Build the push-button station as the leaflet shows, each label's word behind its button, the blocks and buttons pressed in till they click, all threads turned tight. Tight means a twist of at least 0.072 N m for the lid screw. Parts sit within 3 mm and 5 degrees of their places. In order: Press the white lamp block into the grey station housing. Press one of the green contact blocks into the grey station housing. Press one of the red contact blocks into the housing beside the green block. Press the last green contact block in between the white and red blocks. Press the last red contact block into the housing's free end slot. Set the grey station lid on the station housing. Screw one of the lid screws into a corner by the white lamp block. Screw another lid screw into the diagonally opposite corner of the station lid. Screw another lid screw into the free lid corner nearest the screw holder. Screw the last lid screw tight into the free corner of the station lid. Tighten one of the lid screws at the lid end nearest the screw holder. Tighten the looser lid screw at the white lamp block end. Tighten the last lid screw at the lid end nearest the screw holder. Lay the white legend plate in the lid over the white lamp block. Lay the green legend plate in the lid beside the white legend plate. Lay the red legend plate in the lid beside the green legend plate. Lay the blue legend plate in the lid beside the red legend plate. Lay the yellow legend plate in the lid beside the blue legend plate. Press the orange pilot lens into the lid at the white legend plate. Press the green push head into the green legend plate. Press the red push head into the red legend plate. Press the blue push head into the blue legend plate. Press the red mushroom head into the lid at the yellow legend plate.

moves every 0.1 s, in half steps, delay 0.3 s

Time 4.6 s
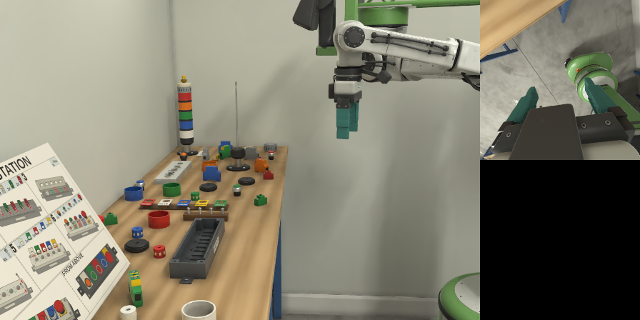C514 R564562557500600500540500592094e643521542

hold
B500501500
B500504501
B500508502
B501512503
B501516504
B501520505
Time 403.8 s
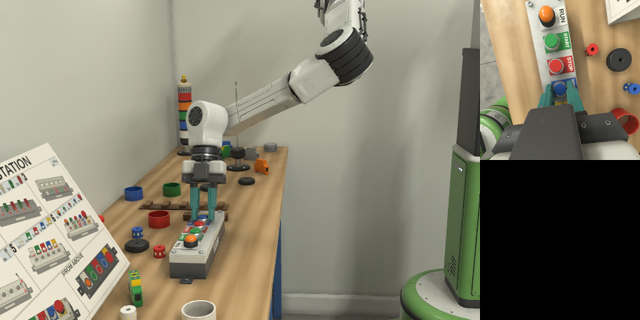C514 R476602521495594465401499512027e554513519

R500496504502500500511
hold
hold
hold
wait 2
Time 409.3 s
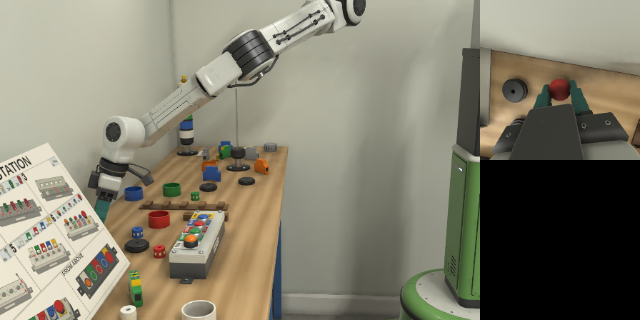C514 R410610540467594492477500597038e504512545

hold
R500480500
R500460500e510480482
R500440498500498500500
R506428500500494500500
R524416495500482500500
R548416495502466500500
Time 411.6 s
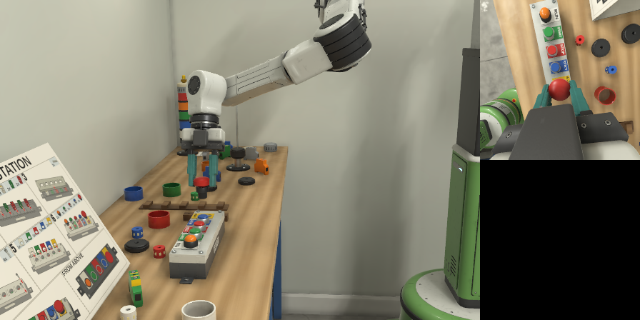C514 R477587532496594466401500512038e553506517

hold
hold
hold
hold
hold
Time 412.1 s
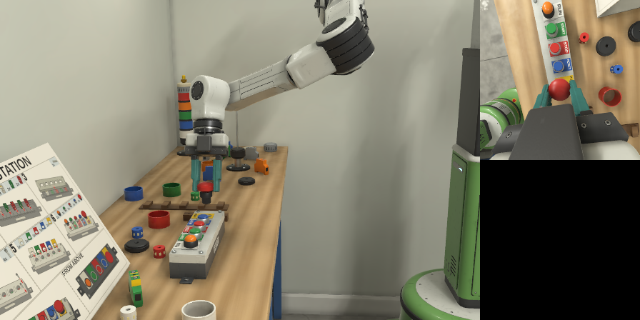C514 R477588532496594466401500512038e554507517

R500514500
R500530500
R500534502
R500528502
R500522500
R500514500
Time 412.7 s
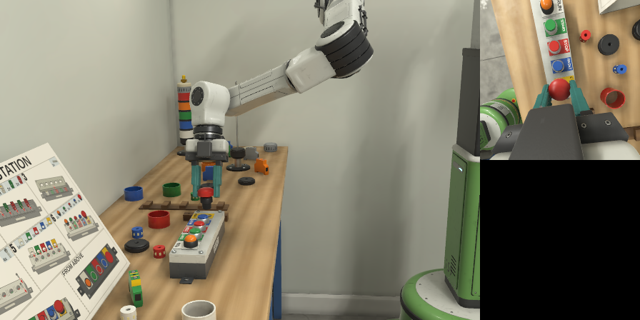C514 R477594532496594466401500512038e553509518

R500508500
R500506500
hold
hold
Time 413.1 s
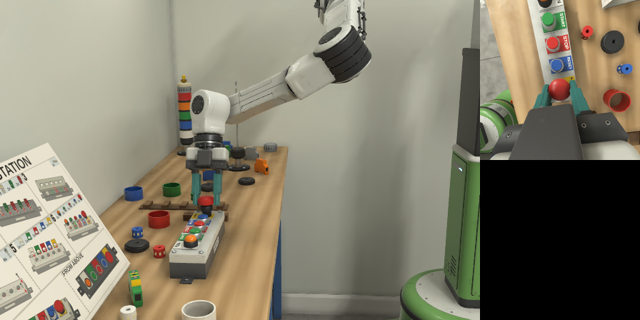C514 R477597532495594466401499512038e553511519

R502510500
R502518500
R502524500
R502526500
R502530500
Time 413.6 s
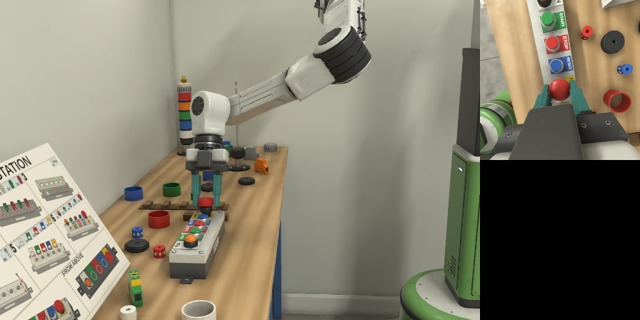C514 R477599532495594466401499512038e552512519

R502536500
R502530502
hold
hold
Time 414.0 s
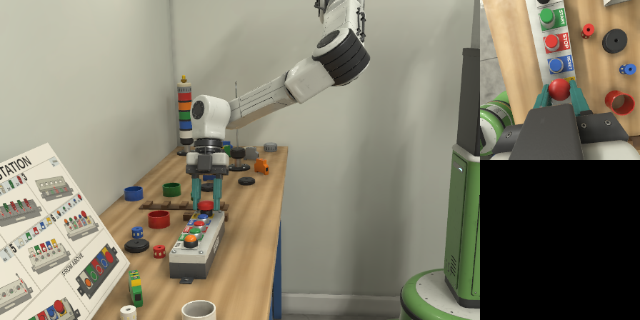C514 R477600532495594465401499512038e552513520

R502518502e504514504
R502508502
R502502502
R502496502
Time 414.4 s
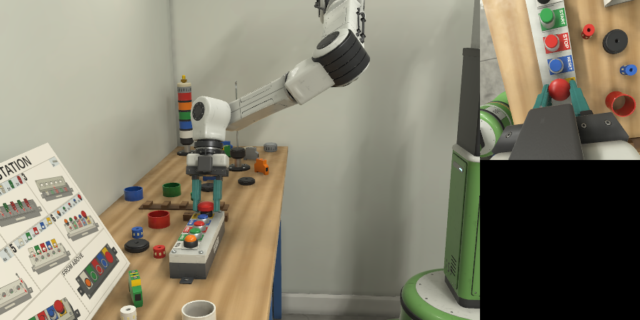C514 R477600532495593464401499512038e552514520

hold
hold
hold
R502496502502500498512
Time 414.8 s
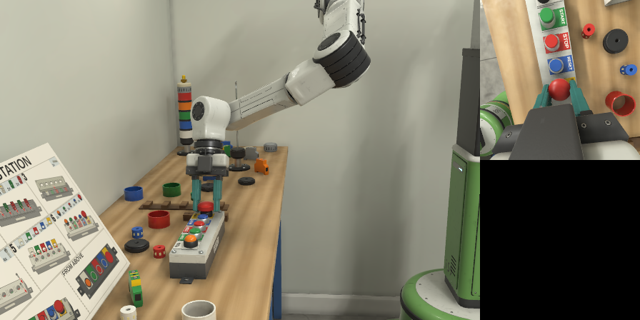C514 R477600532495594465401499512038e552514519

hold
hold
hold
hold
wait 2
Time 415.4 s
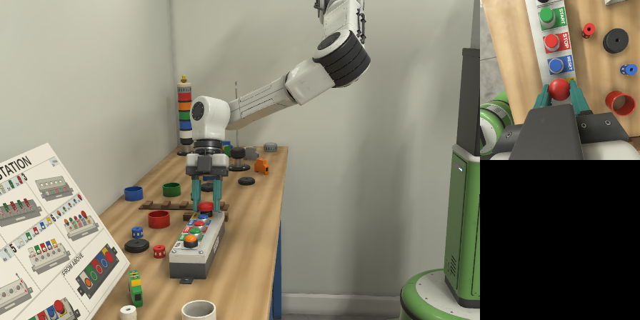C514 R477600532496594466401500512042e552513520

hold
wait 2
R500480500
R500458500502500500520
R500438502510500500500
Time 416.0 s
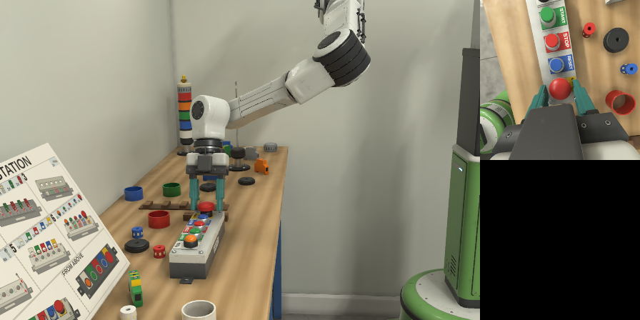C514 R478600532496594466401500512050e552513519

R502424502518500498500e522454484
R504416504532500495500e530450483
R508418502540500495500e536452485
R512434492536500497500
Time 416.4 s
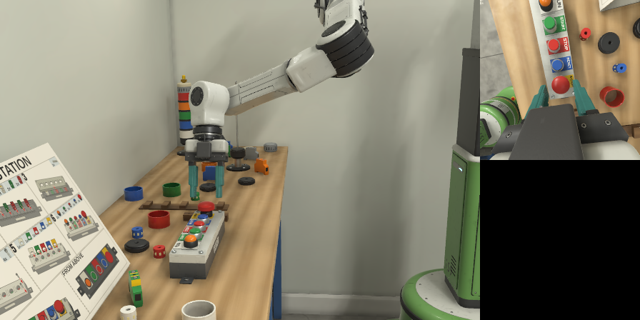C514 R478587532497596473401500512053e555505517

R518456480526500497500
R516482478514500498500
R512500482506500498500
R508506492
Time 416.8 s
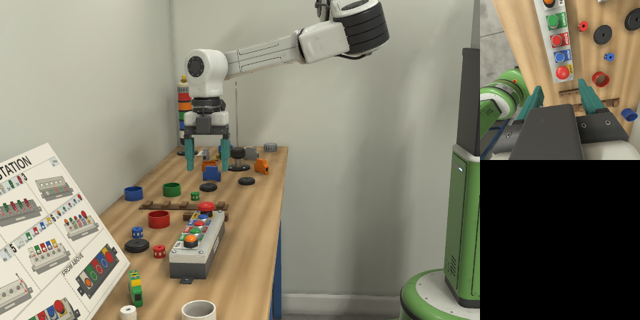C514 R480573531499600497401500512070e563497514

R504504498500500500500
hold
R500500500
hold
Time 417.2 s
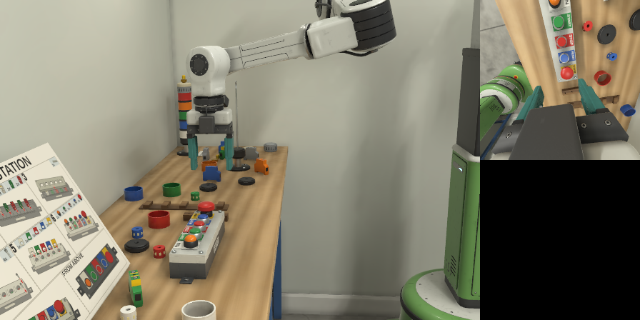C514 R482574528500600500401500512070e565497514

hold
hold
hold
hold
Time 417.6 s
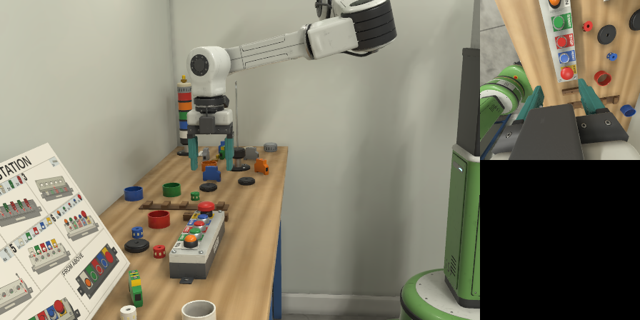C514 R482574528500600500401500512070e565497514

hold
hold
hold
hold
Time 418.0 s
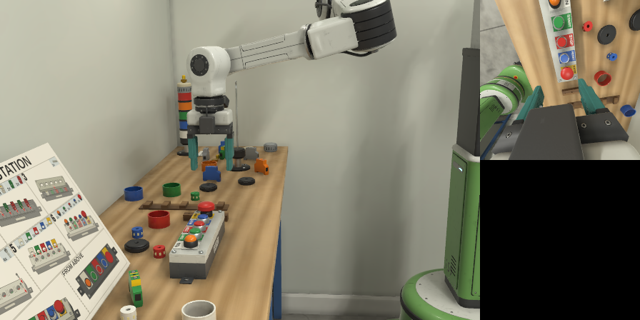C514 R482574528500600500401500512070e565497514

done
